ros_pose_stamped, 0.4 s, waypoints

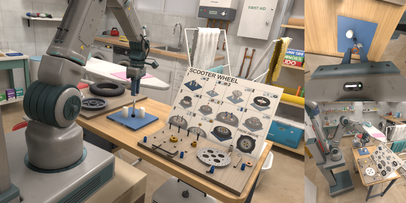R 540 67 139, -1 0 -100, -99 -16 1, 24. Base. Camera -304 -491 482, 82 45 -35, 51 -85 10
pose: {position: {x: 0.5399, y: 0.0669, z: 0.1386}, orientation: {x: 0.763, y: -0.646, z: -0.003, w: 0.002}}
gripper: {position: 0.0243}
base: {forward: 0.0000, left: 0.0000, turn_left: 0.000}

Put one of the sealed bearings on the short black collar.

pose: {position: {x: 0.5406, y: 0.0667, z: 0.1196}, orientation: {x: 0.763, y: -0.647, z: -0.004, w: 0.002}}
gripper: {position: 0.0000}
